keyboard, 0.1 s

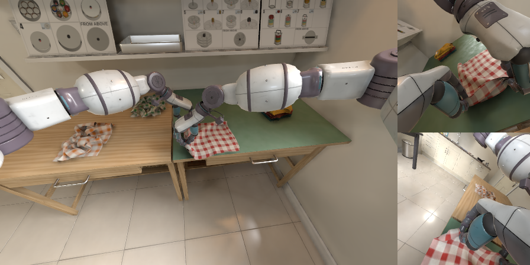R -57 478 405, -3 100 -1, -99 -3 -13, 0, tips 22 51 151, 30 70 153, 6 70 153. L -77 480 555, 1 100 1, -98 1 -22, 0, tips 22 -49 151, 29 -69 153, 5 -70 153. Base. Head -9 46. Camera 1323, 0 72 70, 100 0 0

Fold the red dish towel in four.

R> d6 r7 w2 j1 L> d6 r7 w1 j1 x1
